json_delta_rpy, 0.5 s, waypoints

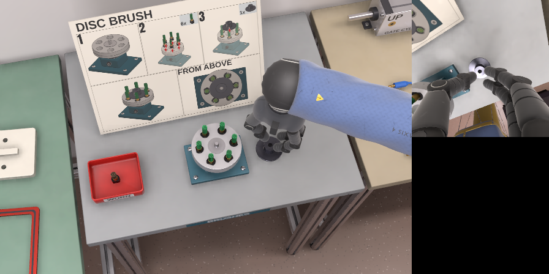R 627 -295 949, -1 0 -100, -49 -87 0, 14, tips 0 -19 177, 15 17 178, -15 17 178. Base. Camera 161 -58 2098, 40 -7 -92, -18 -98 -1

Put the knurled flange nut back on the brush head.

{"arm": {"position": {"x": 0.8, "y": 2.2, "z": -6.5}, "rotation": {"roll": 0.1, "pitch": -0.1, "yaw": 0.0}, "grip": 0.12, "thumb": {"thumb_x": 0.0, "thumb_y": -1.4, "thumb_z": 0.1}, "index": {"index_x": 0.0, "index_y": 2.6, "index_z": 0.2}, "middle": {"middle_x": 0.0, "middle_y": 3.1, "middle_z": 0.1}}}
